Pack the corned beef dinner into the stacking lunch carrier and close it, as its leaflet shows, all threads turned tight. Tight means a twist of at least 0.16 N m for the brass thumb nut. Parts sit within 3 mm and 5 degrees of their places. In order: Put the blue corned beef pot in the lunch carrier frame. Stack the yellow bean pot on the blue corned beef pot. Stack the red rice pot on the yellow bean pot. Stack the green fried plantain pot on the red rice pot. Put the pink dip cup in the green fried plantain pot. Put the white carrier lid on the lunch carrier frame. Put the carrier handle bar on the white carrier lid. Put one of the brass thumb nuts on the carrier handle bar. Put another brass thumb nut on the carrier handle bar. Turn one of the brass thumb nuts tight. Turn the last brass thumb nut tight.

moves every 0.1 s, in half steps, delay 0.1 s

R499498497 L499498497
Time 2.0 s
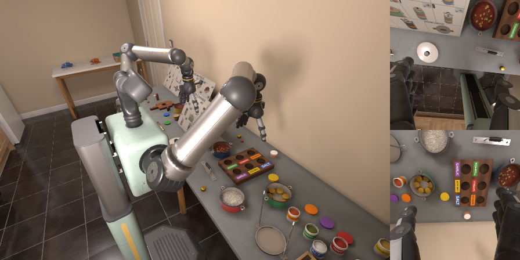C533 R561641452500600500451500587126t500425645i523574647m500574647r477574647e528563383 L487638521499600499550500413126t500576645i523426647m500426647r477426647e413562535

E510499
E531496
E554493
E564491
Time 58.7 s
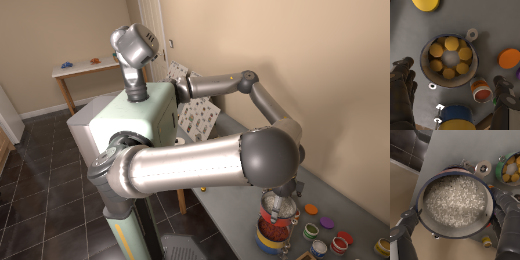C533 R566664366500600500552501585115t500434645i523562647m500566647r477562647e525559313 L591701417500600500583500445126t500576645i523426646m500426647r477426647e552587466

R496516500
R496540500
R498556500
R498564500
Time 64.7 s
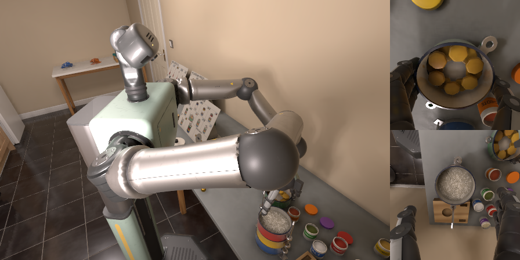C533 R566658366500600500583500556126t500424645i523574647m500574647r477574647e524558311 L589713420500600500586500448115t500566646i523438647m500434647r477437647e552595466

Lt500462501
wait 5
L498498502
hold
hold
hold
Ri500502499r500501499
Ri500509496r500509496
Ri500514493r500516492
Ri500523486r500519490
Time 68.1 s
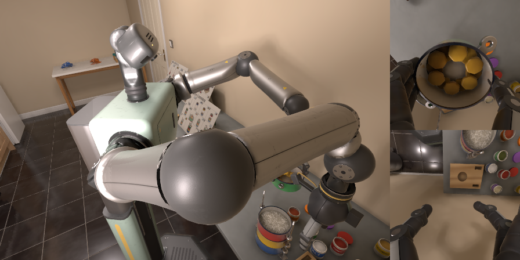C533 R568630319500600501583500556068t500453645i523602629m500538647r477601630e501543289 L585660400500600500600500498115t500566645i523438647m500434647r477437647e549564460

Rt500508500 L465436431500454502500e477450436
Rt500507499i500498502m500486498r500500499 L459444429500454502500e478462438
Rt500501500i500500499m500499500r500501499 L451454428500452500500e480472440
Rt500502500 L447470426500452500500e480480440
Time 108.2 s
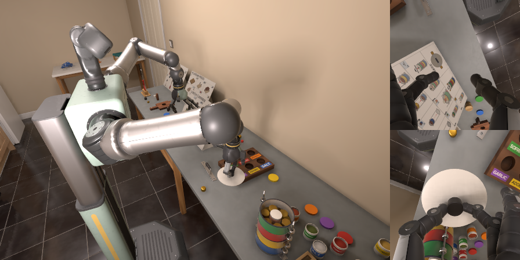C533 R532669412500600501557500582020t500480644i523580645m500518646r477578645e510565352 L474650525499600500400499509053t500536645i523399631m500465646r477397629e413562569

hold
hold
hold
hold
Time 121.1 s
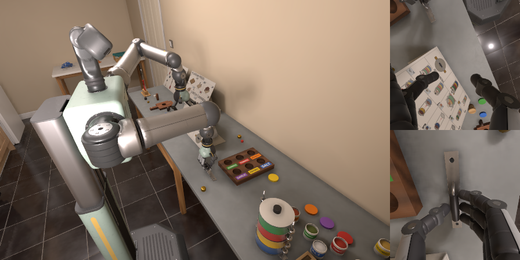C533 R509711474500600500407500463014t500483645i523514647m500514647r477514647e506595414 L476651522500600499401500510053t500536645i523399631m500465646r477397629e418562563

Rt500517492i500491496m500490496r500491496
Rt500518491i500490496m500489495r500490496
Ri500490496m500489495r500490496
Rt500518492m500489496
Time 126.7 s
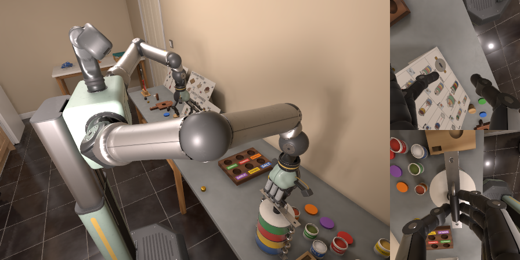C533 R565653366499600500409499458010t500485644i523513646m500513646r477512646e503560332 L476651522500600500401500510053t500536645i523399631m500465646r477397629e418562564

R497508505
R496510498
R496510498
R498504499
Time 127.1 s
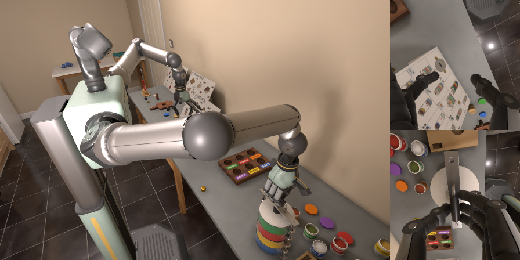C533 R565655367500600500409499458010t500485644i523513646m500513646r477512646e504561332 L476651522500600500401500510053t500536645i523399631m500465646r477397629e418562564

hold
R497498501
hold
hold
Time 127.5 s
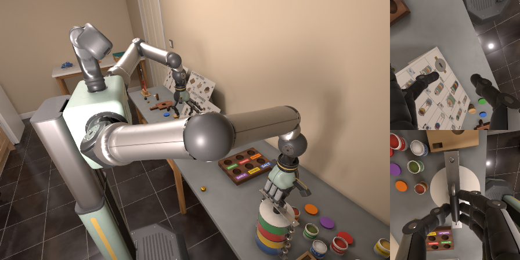C533 R565656367500600500409500458010t500485644i523513646m500513646r477512646e504561332 L476651522500600500401500510053t500536645i523399631m500465646r477397629e418562564

hold
R498500499
R498504499
R498508499
R497506501
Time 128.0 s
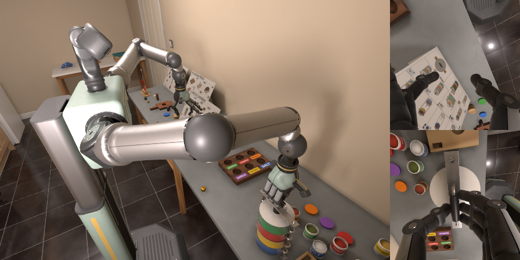C533 R565657367500600500409499458010t500486644i523513646m500513646r477512646e504562332 L476651522500600500401500510053t500536645i523399631m500465646r477397629e418562564

R496502500
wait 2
R498504499t500514494i500492497m500490496r500492497
Rt500505498i500497499m500497499r500497499
Rt500499500i500501500m500501500r500501500
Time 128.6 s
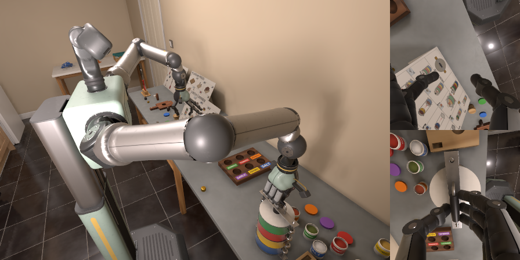C533 R565657367500600500409500458011t500485644i523513646m500513646r477512646e504562332 L476651522500600500401500510053t500536645i523399631m500465646r477397629e418562564

hold
Rt500499500i500501500m500501500r500501500
Ri500501500m500501500r500501500
Rt500497500i500503500m500503500r500503500
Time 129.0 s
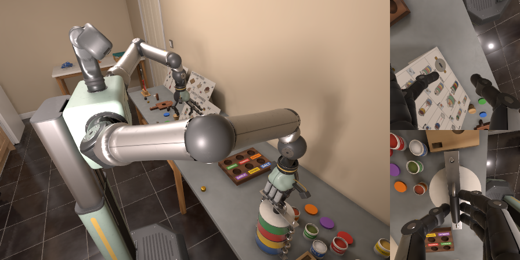C533 R565658367499600500409499458014t500483644i523514646m500515647r477514646e504562332 L476651522500600500401500510053t500536645i523399631m500465646r477397629e418562564

Rt500493500i500508500m500507500r500508500
Rt500491501i500509500m500509500r500509500
Rt500493501
Rr500504500
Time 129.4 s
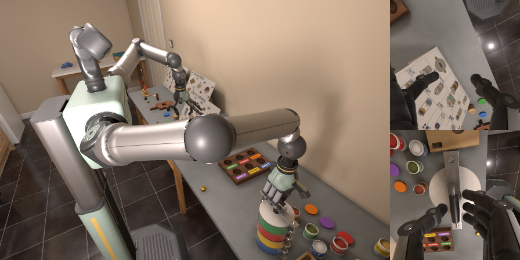C533 R565658367500600500409500458029t500476644i523522646m500523647r477522646e504562332 L476651522500600500401500510053t500536645i523399631m500465646r477397629e418562564

Ri500502500
hold
Rt500499500
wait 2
R497488501
R497476501
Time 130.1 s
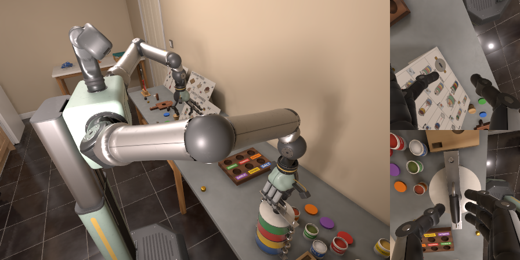C533 R565657367499600500409499458033t500474645i523524646m500524647r477524646e504562332 L476651522500600500401500510053t500536645i523399631m500465646r477397629e418562564

R496462498
R496454498
R498456499
R498462499
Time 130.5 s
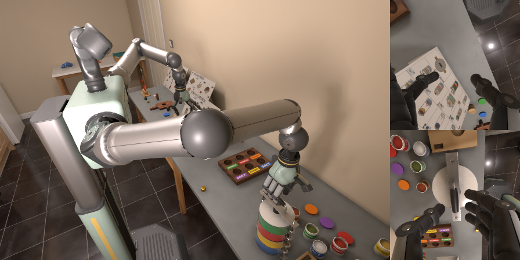C533 R565648367500600500409500458033t500474645i523524646m500524647r477524646e502558332 L476651522500600500401500510053t500536645i523399631m500465646r477397629e418562564

R498478499
hold
hold
hold
hold
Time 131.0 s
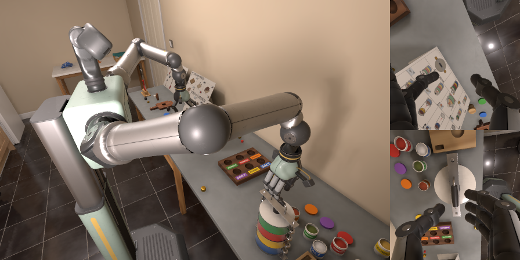C533 R565646367500600500409500458033t500474645i523524646m500524647r477524646e502557332 L476651522500600500401500510053t500536645i523399631m500465646r477397629e418562564

Ri500501500r500501501
Rt500493503i500512503m500507502r500513503
Rt500477505i500536503m500523504r500536503
Rt500461502i500556496m500539502r500556495
Rt500461499i500557486m500541498r500557486
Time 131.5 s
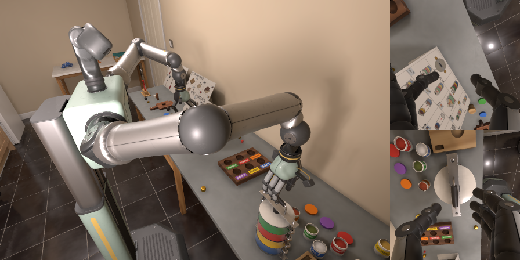C533 R565646367500600500409500458073t500456650i523558650m500546651r477557650e502557332 L476651522500600500401500510053t500536645i523399631m500465646r477397629e418562564

Rt500469496i500542481m500528496r500543481
Rt500481495i500523485
Ri500512490r500511492
Rt500496498r500506495
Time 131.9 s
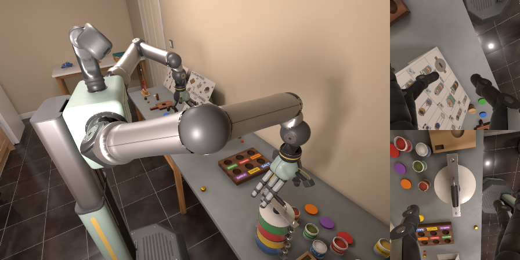C533 R565646367500600500409499458126t500426646i523600632m500573647r477600632e502557332 L476651522500600500401500510053t500536645i523399631m500465646r477397629e418562564

R496498503t500500499m500499499
R487506516t500504500m500495500
R474518531500498500500t500507500m500492500e503500506
R461530551500496500500t500510500m500491500
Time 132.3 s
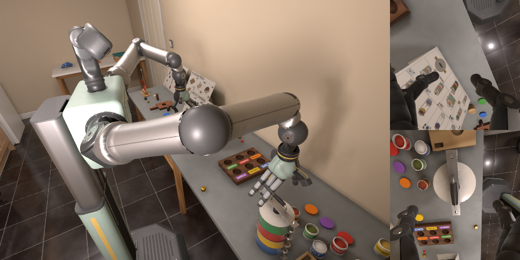C533 R563648370499600500409499458121t500429645i523602629m500568647r477602630e502557332 L476651522500600500401500510053t500536645i523399631m500465646r477397629e418562564

R449536568500496500500t500511500m500490500
R442542573t500509499m500490499
R441546571503498499500t500507499m500490499
R440548570t500505500m500490500
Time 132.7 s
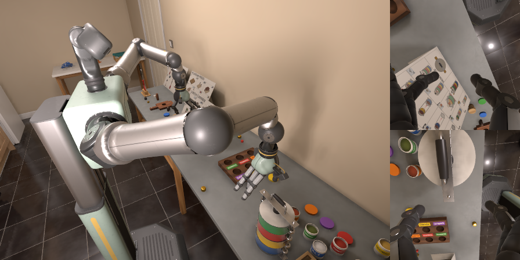C533 R553656384500600500410500456099t500440645i523602629m500557647r477602630e504559334 L476651522500600500401500510053t500536645i523399631m500465646r477397629e418562564

R437550566t500506500m500489500e520518531
R436550563500502500500t500507500m500489500
R434552562t500509500m500488500
R434552562502502501500t500509500m500489500
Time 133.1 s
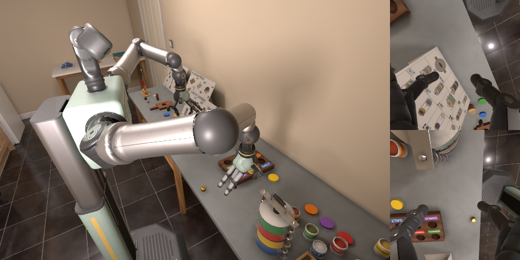C533 R538669401500600500410500456077t500447645i523602629m500542647r477602630e509565341 L476651522500600500401500510053t500536645i523399631m500465646r477397629e418562564

R434552560502504501500t500509500m500495500
R434552560500506500500t500508500m500496500
R434554560t500509500e522530560
R434554560500504500500t500509500e520532563
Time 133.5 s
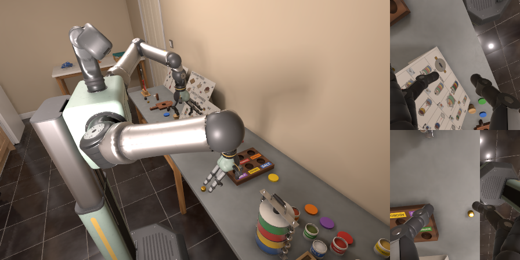C533 R524681414500600500409500459062t500457645i523602629m500536647r477602630e514571352 L476651522500600500401500510053t500536645i523399631m500465646r477397629e418562564

R433554557502506501500t500502499m500494499e517536566
R433554557t500512498i500497502m500479495r500498502e514542567
R435556556500504500500t500502500i500501500m500501500r500500499
R435556556500504500500t500502500m500506501
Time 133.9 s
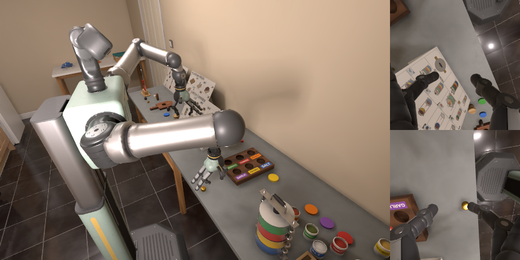C533 R510693428500600499407499463041t500465644i523601630m500524644r477601631e517580368 L476651522500600500401500510053t500536645i523399631m500465646r477397629e418562564

R440554552503504499500r500502498
R451544540503504499500r500502498
R468532526
R484516512
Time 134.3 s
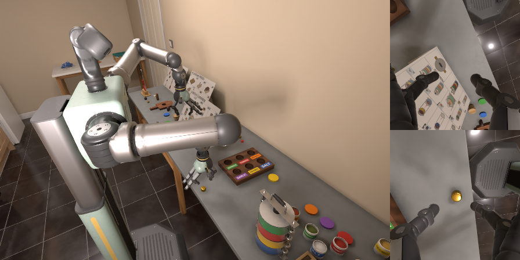C533 R500703437500600500406500465052t500464645i523603629m500534646r477599633e517590379 L476651522500600499401500510053t500536645i523399631m500465646r477397629e418562564

R492504502500500500500
R498498499r500503498
hold
Rr500504496
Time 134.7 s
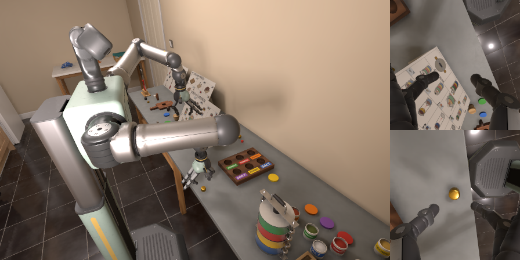C533 R500704438500600500406500465052t500464645i523603629m500534646r477600632e517590380 L476651522500600500401500510053t500536645i523399631m500465646r477397629e418562564

hold
R500498496r500502498
R501498494
hold
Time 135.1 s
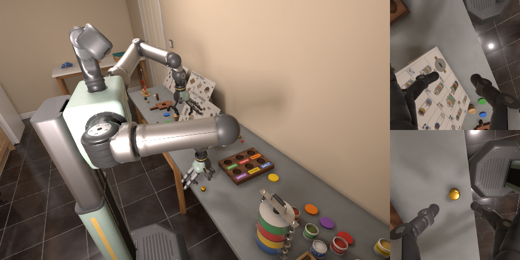C533 R500704438500600500406500465052t500464645i523603629m500534646r477602629e517590380 L476651522500600499401500510053t500536645i523399631m500465646r477397629e418562564

hold
hold
R498514499t500503500m500497500
R497532501t500505500m500495500
R497548501
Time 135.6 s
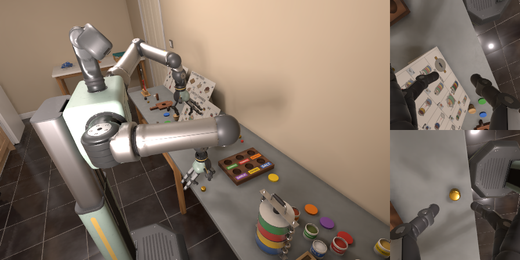C533 R500706438500600500406500465050t500465645i523603629m500533646r477603629e517593381 L475651522500600499401500510053t500536645i523399631m500465646r477397629e418562564

R497556501t500505500m500496500e496534516
R496550498t500507499i500498502m500489498r500498502
R498534499t500501500i500499500m500499500r500501500
R499516497t500504499m500495499r500500501
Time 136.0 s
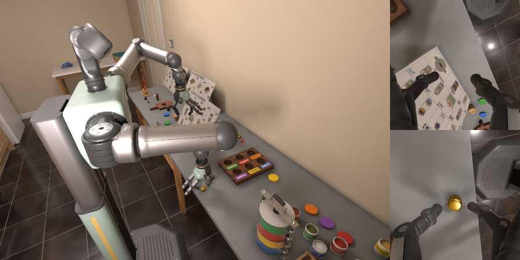C533 R500717438500600500406500465036t500471644i523603629m500525646r477602630e516599383 L476651522500600499401500510053t500536645i523399631m500465646r477397629e418562564

R497504496t500499500i500501499m500504501r500500499
Ri500502498
Rt500499501m500503501r500501499
Rt500501501m500499501
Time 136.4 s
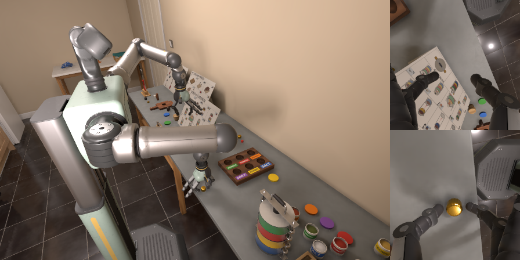C533 R500719438500600500406500465038t500471644i523600632m500527646r477601630e516600383 L476651522500600500401500510053t500536645i523399631m500465646r477397629e418562564

Rt500504500i500503497m500495500
Rt500505500
Rt500505500m500495500
Rt500505500m500495500
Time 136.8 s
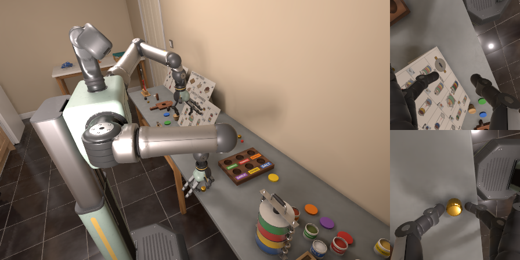C533 R500719438500600500406500465030t500475645i523599632m500523647r477603629e516600383 L476651522500600499401500510053t500536645i523399631m500465646r477397629e418562564

Rt500505500m500495500
Rt500505500m500495500
Rt500499500m500498500
Rt500511496i500502498m500482493r500497502
Rt500523489i500499500m500465481r500495505
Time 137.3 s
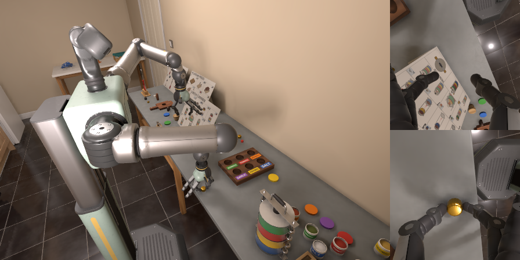C533 R500719438500600500406500465024t500478645i523599632m500519647r477603629e516600383 L476651522500600499401500510053t500536645i523399631m500465646r477397629e418562564

Rt500532483i500496503m500456470r500494505
Ri500495504m500457472r500494505
Rt500531484i500496503m500457471r500492506
R498498499r500495504
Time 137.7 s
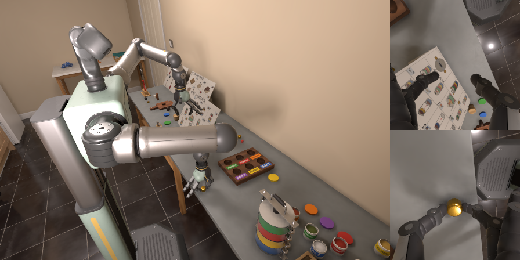C533 R500719438500600500406500465020t500480644i523592638m500517646r477593637e516600383 L476651522500600499401500510053t500536645i523399631m500465646r477397629e418562564

Ri500498501m500456471
hold
Ri500498501r500499500
R499492497i500496502
R499480497i500495503r500499501
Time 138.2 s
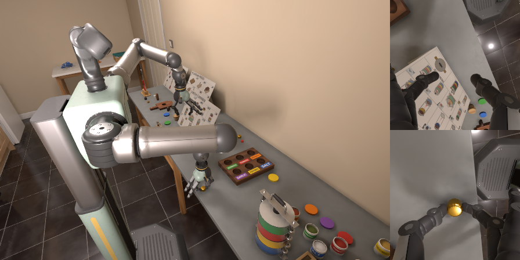C533 R500719438500600500406500465020t500480644i523589640m500517646r477589640e516600384 L476651522500600499401500510053t500536645i523399631m500465646r477397629e418562564

R499464497i500495503r500495503
R499448497i500495502r500495503
R506428497500496500500i500497501r500498501
R515412492500488500500i500498501r500499500
